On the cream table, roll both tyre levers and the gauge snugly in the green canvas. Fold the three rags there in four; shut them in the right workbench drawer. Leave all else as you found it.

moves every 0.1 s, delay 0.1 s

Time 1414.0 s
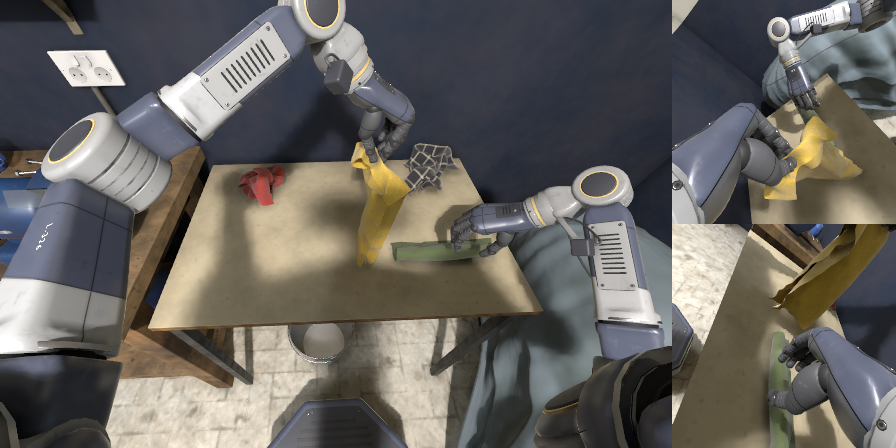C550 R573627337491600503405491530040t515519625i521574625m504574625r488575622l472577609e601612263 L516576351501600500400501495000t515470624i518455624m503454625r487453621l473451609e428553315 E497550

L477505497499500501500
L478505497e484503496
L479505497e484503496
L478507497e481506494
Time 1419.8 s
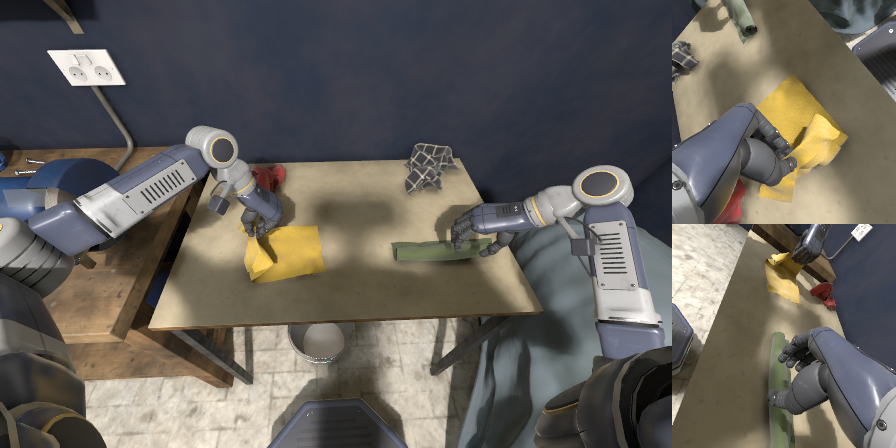C550 R573627337492600503405491530040t515519625i521574625m504574625r488575622l472577609e601612264 L454631351461592496408461490000t515470624i518455624m503454625r487453621l473451609e395576298 E497550

L520508502500499505500
L518510502499498505500
L517514502499499505500
L517516502500499506500
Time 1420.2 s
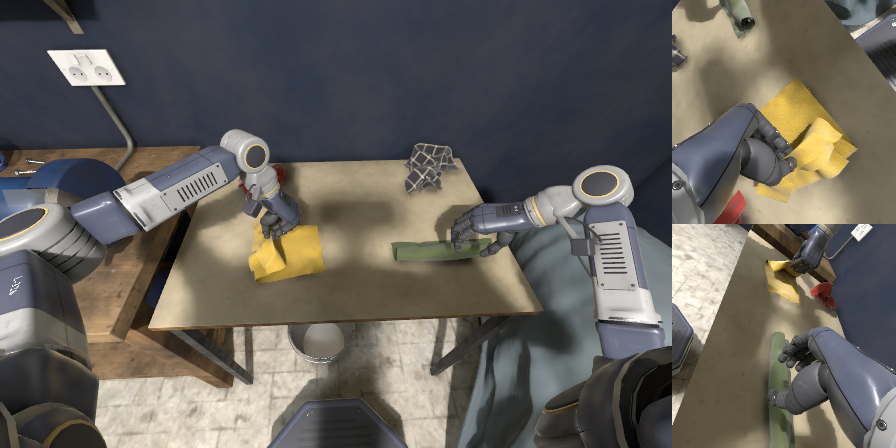C550 R573627337492600503405491530040t515519625i521574625m504574625r488575622l472577609e601612264 L462636353454589494412454489000t515470624i518455624m503454625r487453621l473451609e404576304 E497550

L516515501500499505500e520499512
L510509500500499503500e514499508
hold
hold
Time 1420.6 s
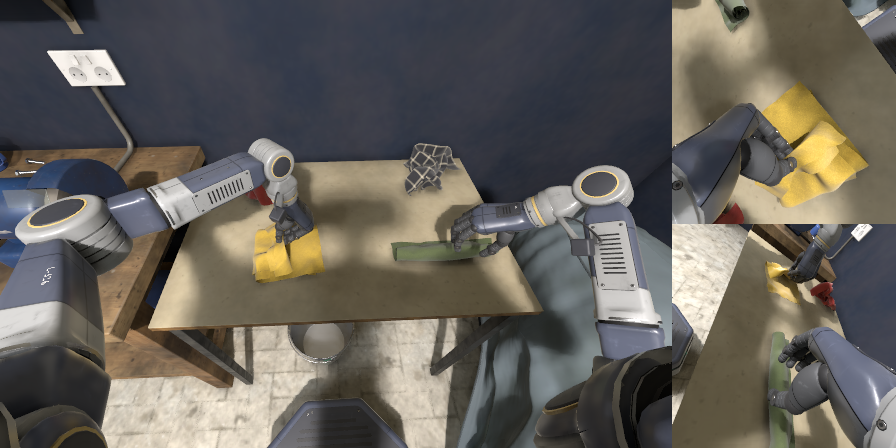C550 R573627337491600503405491530040t515519625i521574625m504574625r488575622l472577609e601612263 L466640353450586493414450488000t515470624i518455624m503454625r487453621l473451609e409576307 E497550

hold
hold
hold
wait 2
L502502499
